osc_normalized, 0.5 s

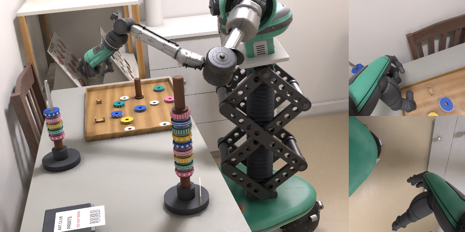R 7 -357 518, -69 16 -70, 60 -42 -69, 96, tips 15 -12 123, 21 106 124, 4 106 125, -13 107 122, -28 104 102. L 581 308 973, 11 -34 -93, -96 -27 -1, 29, tips 16 -16 107, 16 -78 107, 6 -43 74, -10 -40 66, -22 -39 60. Base. Camera 242 1763 1460, 5 -91 -41, -100 -2 -7

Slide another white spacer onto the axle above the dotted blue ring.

[0.000, 0.000, 0.000, 0.000, 0.000, 0.000, -1.00, 0.000, 0.000, 0.000, 0.000, 0.000, 0.000, 0.000, 0.000, 0.000, 0.000, 0.000, 0.000, 0.000, 0.000, 0.000, -0.077, -0.567, -0.377, 0.009, 0.013, -0.536, 0.38, 0.000, 0.000, 0.000, 0.000, 0.000, 0.000, 0.000, 0.000, 0.000, 0.000, 0.000, 0.000, 0.000, 0.000, 0.000, 0.000, 0.000, 0.000]
